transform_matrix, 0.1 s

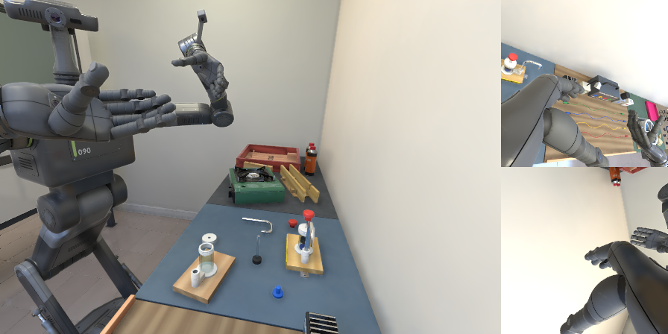R 529 -243 1310, 87 27 42, -8 90 -42, 96, tips 15 -12 123, 21 106 124, 4 106 125, -13 107 122, -28 104 102. L 415 52 1359, 15 -94 -30, -89 -26 38, 96, tips 15 12 123, 21 -106 124, 4 -106 125, -13 -107 122, -28 -104 102. Base. Camera 767 -464 1327, -35 88 -32, 92 38 4
right matrix: 0.491 -0.084 0.867 0.529 -0.329 0.904 0.274 -0.243 -0.807 -0.420 0.416 1.310; gripper: 0.096; thumb: 0.015 -0.012 0.123; index: 0.021 0.106 0.124; middle: 0.004 0.106 0.125; ring: -0.013 0.107 0.122; little: -0.028 0.104 0.102
left matrix: 0.438 -0.887 0.148 0.415 -0.207 -0.259 -0.943 0.052 0.875 0.383 -0.297 1.359; gripper: 0.096; thumb: 0.015 0.012 0.123; index: 0.021 -0.106 0.124; middle: 0.004 -0.106 0.125; ring: -0.013 -0.107 0.122; little: -0.028 -0.104 0.102
base: 0.000 0.000 0.000

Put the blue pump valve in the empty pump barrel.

right matrix: 0.116 -0.171 0.978 0.592 0.117 0.981 0.158 -0.212 -0.986 0.096 0.134 1.265
left matrix: 0.438 -0.887 0.147 0.415 -0.207 -0.258 -0.944 0.052 0.875 0.383 -0.296 1.359
